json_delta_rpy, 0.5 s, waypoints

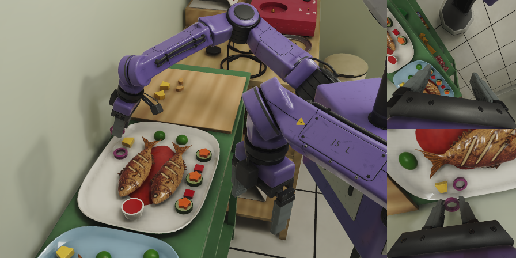R 590 -390 81, 27 -14 -95, 46 89 0, 36. L 370 140 266, 0 0 -100, -37 93 0, 94. Base. Camera 589 638 844, -16 -78 -61, -98 21 0

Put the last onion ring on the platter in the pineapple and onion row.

{"right": {"position": {"x": 50.0, "y": 115.9, "z": -20.7}, "rotation": {"roll": 0.4, "pitch": -0.2, "yaw": 0.0}, "grip": 0.38}, "left": {"position": {"x": 0.2, "y": -0.1, "z": 0.0}, "rotation": {"roll": -0.1, "pitch": 0.0, "yaw": 0.0}}}
